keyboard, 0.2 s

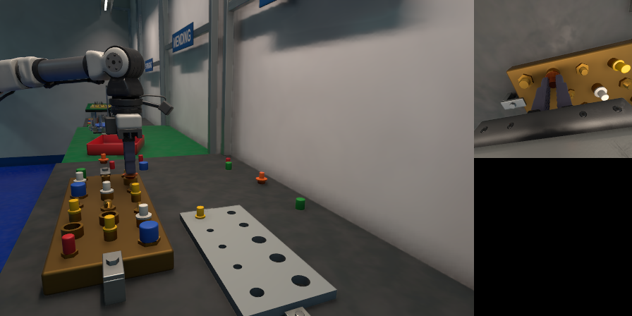R -235 185 673, 1 100 0, 41 0 -91, 12. Base. Camera 256, 1 23 97, 100 -3 0

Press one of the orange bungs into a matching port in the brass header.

> f8 x12
